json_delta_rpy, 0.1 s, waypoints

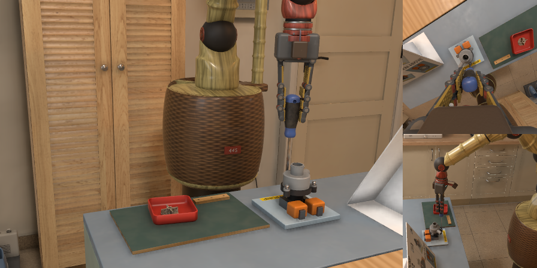R 641 -44 237, 0 0 -100, -35 -94 0, 31. Base. Camera 1520 -568 445, -91 32 -26, 32 95 2

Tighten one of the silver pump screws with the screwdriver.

{"arm": {"position": {"x": -2.0, "y": -0.1, "z": -3.6}, "rotation": {"roll": -0.1, "pitch": 0.1, "yaw": -17.9}, "grip": 0.16}, "base": {"forward": 0.6, "left": -0.5, "turn_left": 0.0}}
